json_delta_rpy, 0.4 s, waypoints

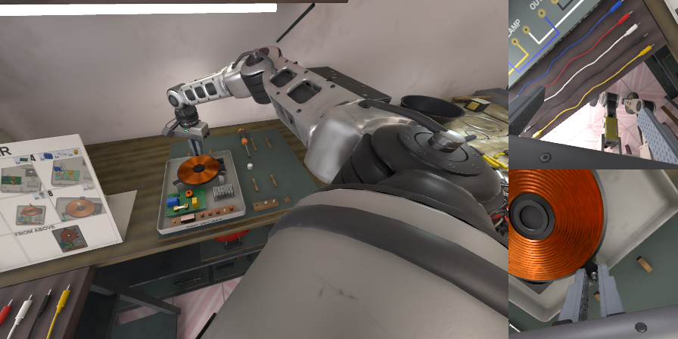R 574 -333 874, 0 0 -100, 93 37 0, 13. L 403 295 1081, 0 0 -100, 0 -100 0, 110. Base. Head -52 45. Camera 90 -64 1285, 44 -56 -71, -79 -62 0

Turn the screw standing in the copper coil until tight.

{"right": {"position": {"x": 0.3, "y": 0.3, "z": 3.3}, "rotation": {"roll": 0.4, "pitch": 0.3, "yaw": 29.8}}, "left": {"position": {"x": 0.1, "y": 0.1, "z": -0.1}}, "base": {"forward": 0.1, "left": 0.0, "turn_left": 0.0}}
